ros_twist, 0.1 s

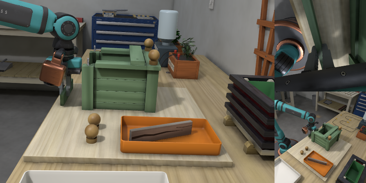R 412 176 48, 0 0 -100, 100 -6 0, 11. Camera 542 -795 396, 12 94 -33, 99 -10 6

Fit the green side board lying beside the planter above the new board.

twist: {linear: {x: 0.001, y: 0.000, z: 0.161}, angular: {x: 0.00, y: 0.00, z: 0.00}}
gripper: {position: 0.000}
